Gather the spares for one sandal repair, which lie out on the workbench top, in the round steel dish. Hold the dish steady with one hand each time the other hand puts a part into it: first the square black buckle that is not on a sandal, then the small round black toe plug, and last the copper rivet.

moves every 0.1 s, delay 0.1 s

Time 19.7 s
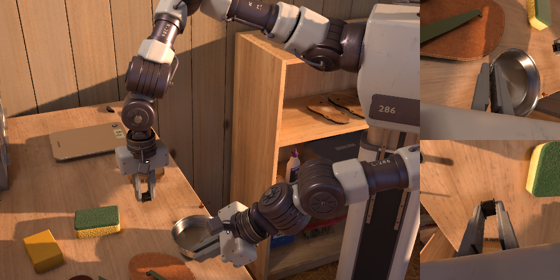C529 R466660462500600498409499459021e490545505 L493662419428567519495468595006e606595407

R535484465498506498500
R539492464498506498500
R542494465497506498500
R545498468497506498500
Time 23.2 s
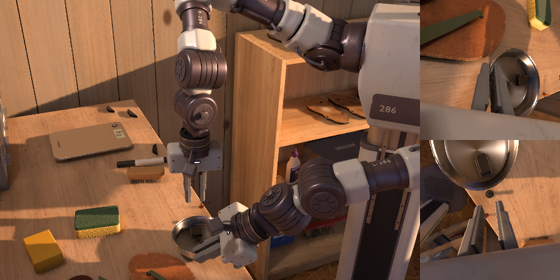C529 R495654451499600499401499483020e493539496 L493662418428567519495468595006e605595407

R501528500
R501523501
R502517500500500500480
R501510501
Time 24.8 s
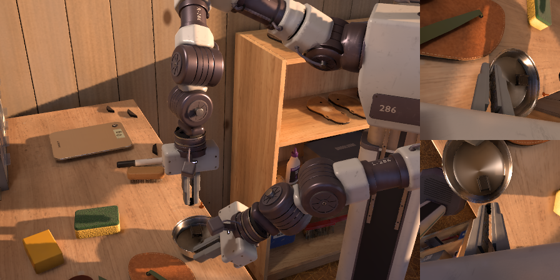C529 R492650441500600492404498473008e494537494 L493662418428567519495468595006e605595407

R497526473496495501500
R500534489498498500500
R501532499
R501523501499500500512
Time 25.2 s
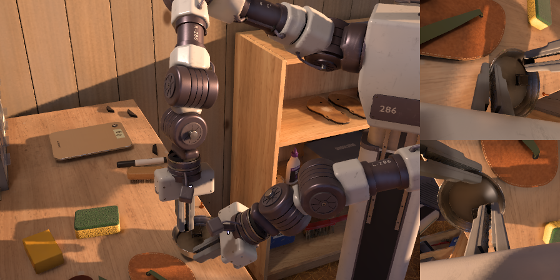C529 R490658428500599488406496465008e494543483 L493662418429567519495468595006e605595407

R501511501
hold
R501499501
hold
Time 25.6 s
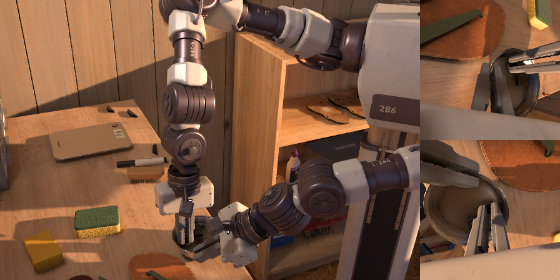C529 R490665428500599487406496465008e493547481 L493662418429567519495468595006e605595407

hold
hold
R500499500
hold
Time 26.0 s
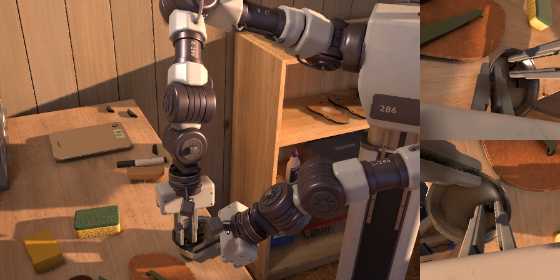C529 R491665429501599487406496465018e493547481 L493662418429568518494468595006e605595407

hold
R499485501500500501500
R499472505501498501500
R502468520502493501500
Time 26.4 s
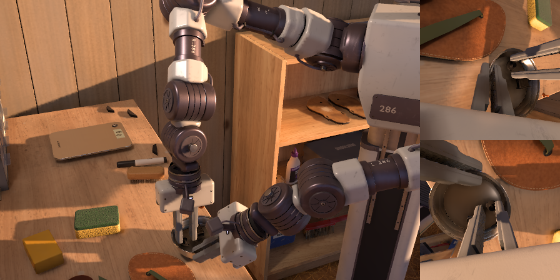C529 R490661429500599488407496465020e493546482 L493662418429567519495468595006e605595407

R506476538503488501500
R509485550503485502500e500486535
R511492555504484502497
R513497555505484501500
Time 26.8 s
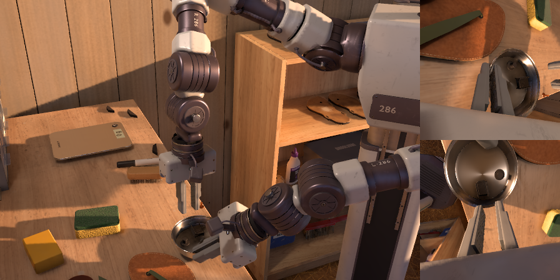C529 R492653444500600491414496449020e494539494 L493662418428567519495468595006e605595407

R514500551504485500500
R513502542503488500500
R510503530503492500500
R506501516
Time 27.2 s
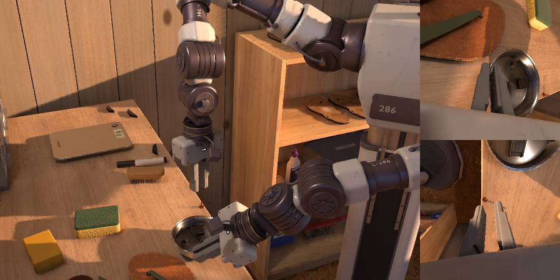C529 R497653462501600496425498434017e493538509 L493662418428567519495468595006e605595407

R504500506501498500500
R502499501
hold
hold
R501510501
